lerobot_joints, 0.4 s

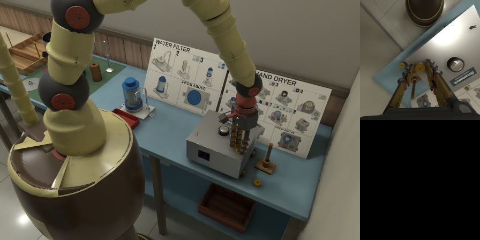R joints 35 22 41 89 1 27 -12, 471 -311 151, 1 0 -100, 41 91 0, 36. Torso joints 426. Base. Camera -236 -666 969, 55 50 -67, 66 -75 -2
{"j1.pos": 35.5, "j2.pos": 22.2, "j3.pos": 41.2, "j4.pos": 89.1, "j5.pos": 0.7, "j6.pos": 26.8, "j7.pos": -12.0, "grip.pos": 27, "t1.pos": 426.0, "forward.pos": 0.0, "left.pos": 0.0, "turn_left.pos": 0.0}

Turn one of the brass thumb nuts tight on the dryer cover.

{"j1.pos": 35.5, "j2.pos": 22.1, "j3.pos": 41.4, "j4.pos": 88.9, "j5.pos": 1.1, "j6.pos": 26.9, "j7.pos": -64.6, "grip.pos": 27, "t1.pos": 426.0, "forward.pos": -0.1, "left.pos": 0.2, "turn_left.pos": 0.0}
